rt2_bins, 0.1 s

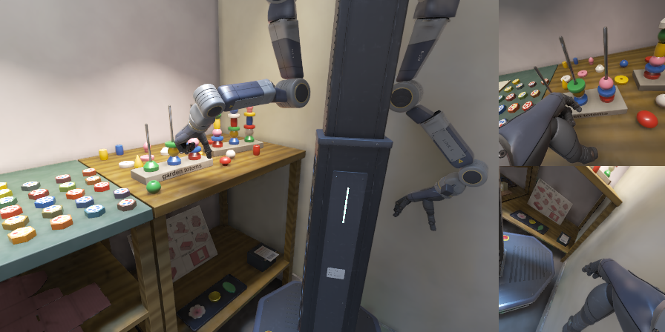R 103 -290 706, 0 0 -100, 65 76 0, 96, tips 15 -12 123, 21 106 124, 4 106 125, -13 107 122, -28 104 102. L -7 455 930, 40 -7 -91, -23 -97 -2, 50, tips 15 -2 124, 15 -91 125, 7 -44 74, -10 -41 64, -22 -39 60. Base. Camera -792 128 1172, 93 18 -32, 19 -98 1

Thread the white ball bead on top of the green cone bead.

0 128 128 128 128 128 128 0 128 128 128 128 128 128 128 128 128 128 128 128 128 128 128 142 119 126 127 125 117 122 128 128 128 128 128 128 128 128 128 128 128 128 128 128 128 128 128 128
